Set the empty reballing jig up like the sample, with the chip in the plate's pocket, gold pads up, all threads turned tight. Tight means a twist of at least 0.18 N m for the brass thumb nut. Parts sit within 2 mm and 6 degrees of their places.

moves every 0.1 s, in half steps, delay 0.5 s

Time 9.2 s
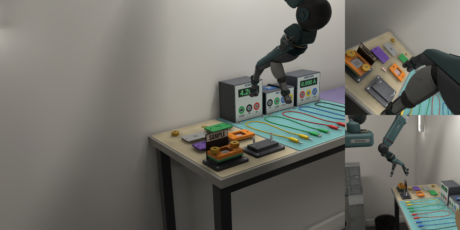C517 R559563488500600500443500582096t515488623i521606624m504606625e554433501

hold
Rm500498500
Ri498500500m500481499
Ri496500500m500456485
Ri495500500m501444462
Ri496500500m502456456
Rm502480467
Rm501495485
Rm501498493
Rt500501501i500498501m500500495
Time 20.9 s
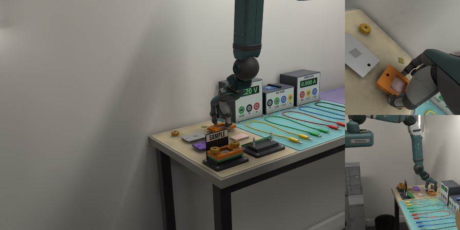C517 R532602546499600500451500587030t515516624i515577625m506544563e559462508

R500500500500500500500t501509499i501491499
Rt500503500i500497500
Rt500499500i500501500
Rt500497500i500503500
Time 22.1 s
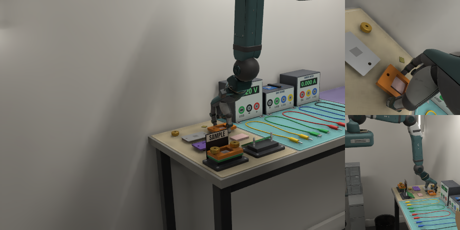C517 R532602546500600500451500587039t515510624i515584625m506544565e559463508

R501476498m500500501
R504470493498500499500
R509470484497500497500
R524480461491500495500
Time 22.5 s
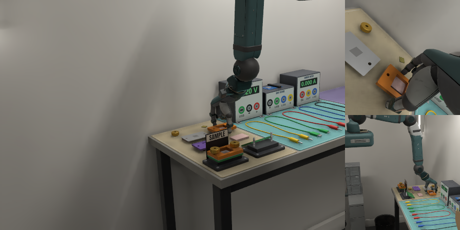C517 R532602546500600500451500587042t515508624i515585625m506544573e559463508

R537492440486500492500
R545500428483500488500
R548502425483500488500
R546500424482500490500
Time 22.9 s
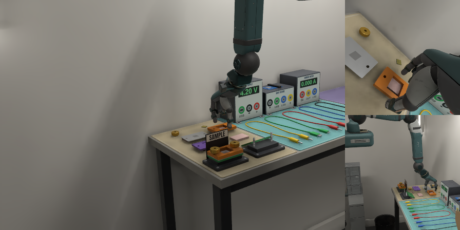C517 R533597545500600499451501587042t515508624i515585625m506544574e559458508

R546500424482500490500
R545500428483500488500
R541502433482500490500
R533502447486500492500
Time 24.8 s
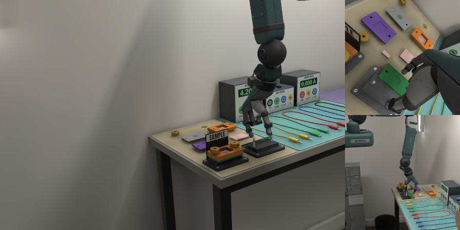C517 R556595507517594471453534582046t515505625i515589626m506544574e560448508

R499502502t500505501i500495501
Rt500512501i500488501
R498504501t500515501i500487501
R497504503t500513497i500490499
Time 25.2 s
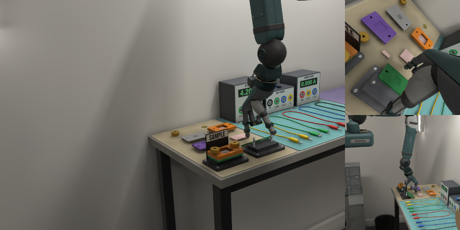C517 R556595507517594471453534582072t515488623i515605624m506544574e560448508

R499504504t500511492i500490490
R499504502t501511492i500490493
R499504502t501516500i501485501m500500498
R497504503t500499500i500500496m500500501
R499504504t499499495i500501495m500500501
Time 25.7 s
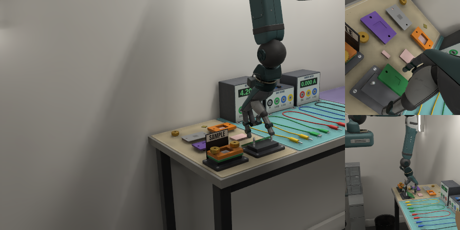C517 R555596508517594471453534582056t515498624i515594626m506544574e560449508

R499504502t500507495i501493496m500500499
R500504500t499497497i499503497m500500501
R500504500t500501500i500498499m500500499
R500506500t501509499i501491496m500500498
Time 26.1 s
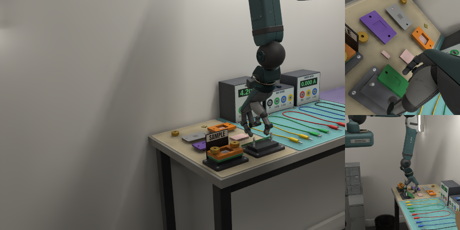C517 R555597508517594471453534582034t516513618i515581620m506544574e560450508

R501506498t500499498i500503500m500500501
R501506498t501505498i501496498m500500499
R500504500t500491497i499509499m500500502
Rt500498500i500500499m500500499
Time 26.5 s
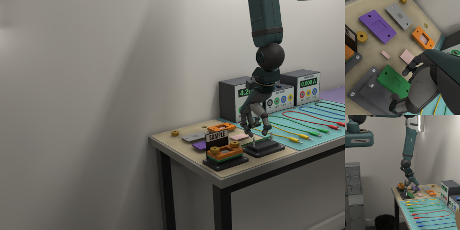C517 R555598509517594471453534582027t515518616i516576617m506544573e560451508

Rt499494499i499507500m500500501
hold
R500500500
R500502500t500498499
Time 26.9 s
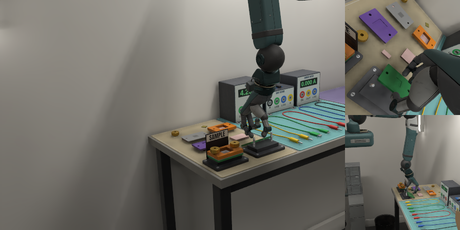C517 R555599509517594471453534582028t516518615i516577615m506543574e560452508

R500512500
R500522500
R500522500
R500516500
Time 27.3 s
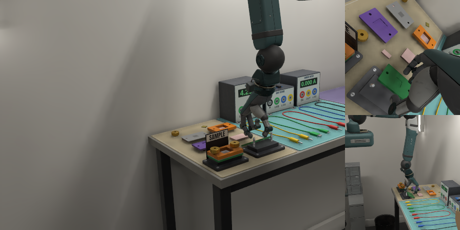C517 R555599509517594471453534582034t515513613i515581614m506544574e560452508

hold
hold
hold
R503508497t501506495i501496495
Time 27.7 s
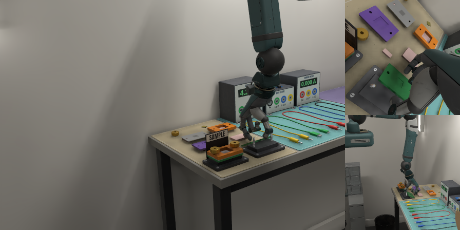C517 R555602509517594471453534582037t515511612i515583614m506544574e560455508

R504512495t501506494
hold
Rt500504498i499503502
Rt500501500i500499500
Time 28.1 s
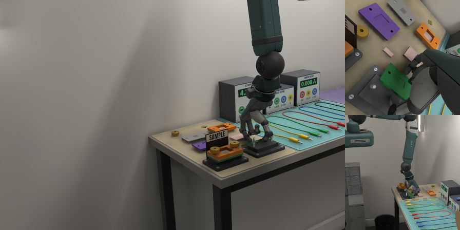C517 R555603509517594471453534582036t515511612i515581613m506544574e559456508

Rt500503501i500497500m500500497
R500496500
R500488500t500503500i500497499m500500497
R500480500m500500497
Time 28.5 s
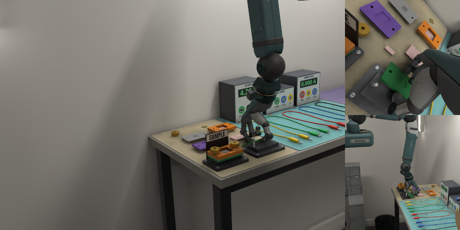C517 R555605508517594471453534582030t516516607i516578608m506544574e560457508

R501474498m500500497
R500482500m500500497
R500494500m500500497
hold
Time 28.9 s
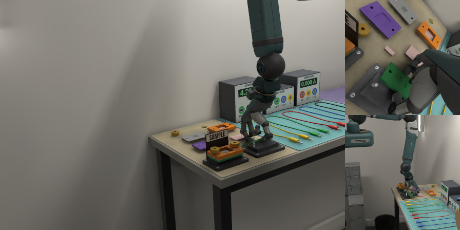C517 R555604508517594471453534582029t516516608i516578609m506544572e560457508

Rm500500497
R500496500
R501478498502500501500
R501460496505500504500
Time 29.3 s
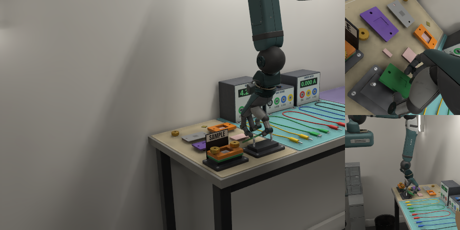C517 R555600508517594471453534582029t516517608i516578609m506544568e560453508

R503462490514500508500
R505476483521500513500
R506488479526500516500
R505496478528500517500
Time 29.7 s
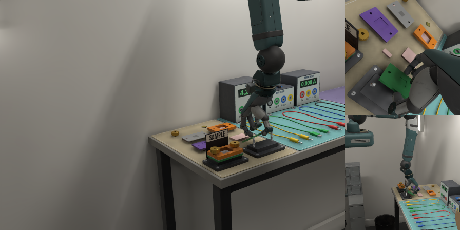C517 R555599508517594471453534582029t516517608i516578609m506544565e560453508

R505500478528498517500
R506502479528498517500
R506502479528500519500
R506502481526500518500
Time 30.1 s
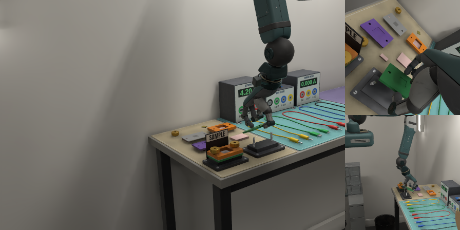C517 R556592506510598483451520585029t516517608i516578609m506544565e559448508

R504506487519498512500
R502510492512498508500
R501508496
R501502498501500502500
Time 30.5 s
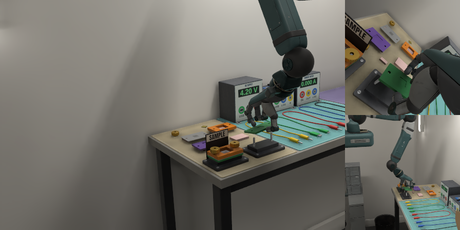C517 R556592503497600504450495586029t516517608i516578608m506544565e558458507

R500500500
hold
R500500500
hold
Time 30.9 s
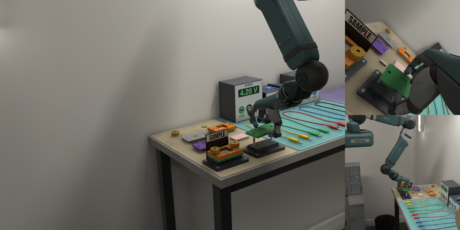C517 R557594500489598516450481585029t516517608i516578608m506544565e558469506

R501502498
R501504498501498498500
R500504500
R500506500500500500500
R502506501
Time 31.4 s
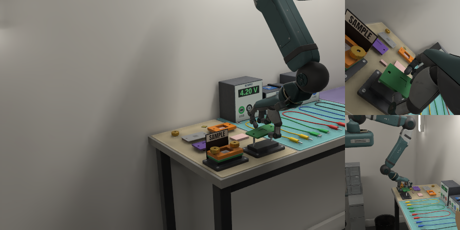C517 R557594500489598517451480585029t516517608i516578608m506544565e558470506

R502506501
R500506500
R500508500
R500508500
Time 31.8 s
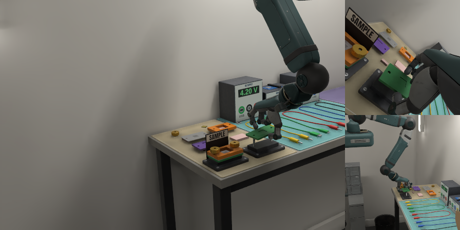C517 R557595500489598517450480584029t516517608i516578608m506544565e558471506

R500508500
R500506500
hold
hold
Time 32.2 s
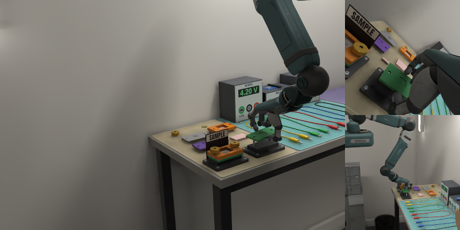C517 R557596500489598517450480584029t516517608i516578608m506544565e558472506

hold
R500512500
R500524500
R500524500
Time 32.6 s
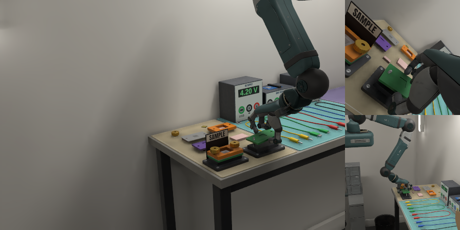C517 R557598500489598517450480584029t516517608i516578608m506544565e558474505

R500518500
hold
hold
R500500500
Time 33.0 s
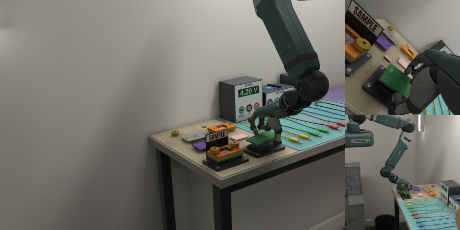C517 R557600500489598517450480584029t516517608i516578608m506544565e558475505

hold
Rt499502500m500501500
Rt500501500i500499500m500501500
Rt500499502i500501502m500499500
